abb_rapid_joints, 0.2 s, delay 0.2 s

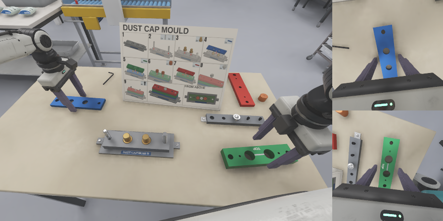R joints 120 92 -122 141 -92 90 145, 269 -336 61, 0 0 -100, -99 10 0, 78. L joints 94 24 -115 44 109 -76 92, 626 286 15, 0 0 -100, -96 27 0, 78. Torso joints 353. Base. Camera 145 -13 467, 62 -11 -77, -18 -98 0
T_ROB_R: MoveAbsJ [119.8,92.4,-121.5,141.4,-92.0,89.7,145.3], vmax, fine, tool0;
T_ROB_R: g_MoveTo 78.0;
T_ROB_L: MoveAbsJ [93.7,24.5,-115.0,44.5,109.5,-76.3,91.5], vmax, fine, tool0;
T_ROB_L: g_MoveTo 78.2;
Set_torso [353.4];
Set_base [0.0,0.0,0.0];

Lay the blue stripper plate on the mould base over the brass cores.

T_ROB_L: MoveAbsJ [93.7,24.4,-115.0,44.4,109.5,-76.3,91.5], vmax, fine, tool0;
T_ROB_L: g_MoveTo 47.5;
Set_base [-0.2,0.0,0.0];
